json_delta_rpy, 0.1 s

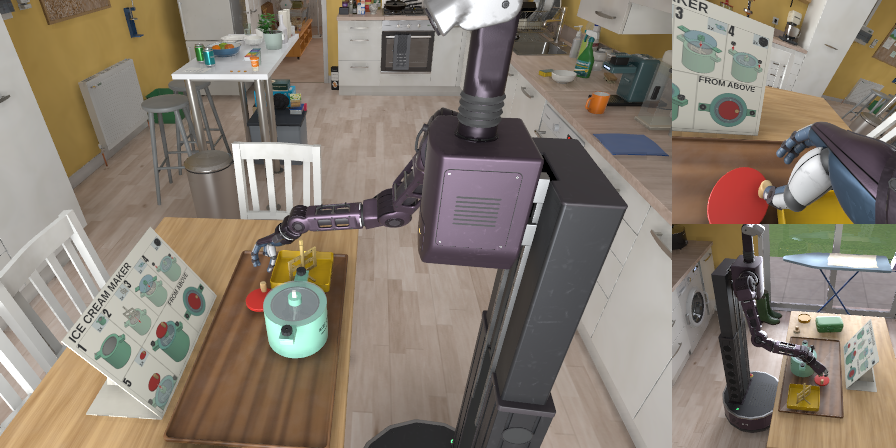R 552 -278 134, 16 32 -94, 89 -46 -1, 36, tips 12 15 104, 20 64 105, 5 64 106, -8 34 55, -18 33 50. Base. Camera 164 676 956, 14 -82 -56, -99 -16 -2

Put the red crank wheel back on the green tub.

{"arm": {"position": {"x": 2.1, "y": -0.9, "z": -11.1}, "rotation": {"roll": 0.2, "pitch": -0.2, "yaw": -0.1}, "grip": 0.46}}
